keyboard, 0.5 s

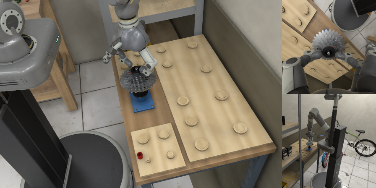R -83 602 687, 0 100 0, -78 0 63, 37, tips 0 -32 158, 30 115 165, 0 29 161, -30 114 166. Base. Camera 1567, -8 73 68, 99 11 0

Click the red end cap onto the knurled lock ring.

> a1 r2 s63 q22 x12 thumb 0 4 0 index 0 5 -5 middle 0 -6 0 ring 0 5 -4
